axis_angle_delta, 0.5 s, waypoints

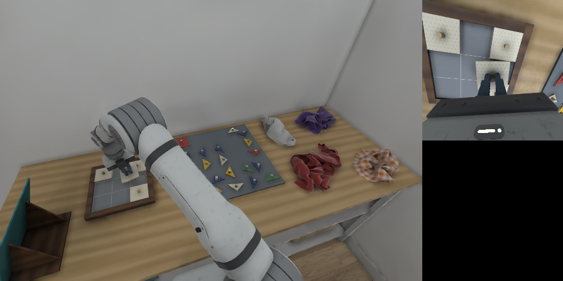R 629 314 879, 4 -9 -100, 26 -96 9, 11. Base. Camera 3 126 1577, 70 -21 -68, -29 -96 0

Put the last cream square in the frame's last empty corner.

position: -6.5 9.9 -1.1; rotation: 0.56 0.16 -0.81 6.6; gripper: 0.0
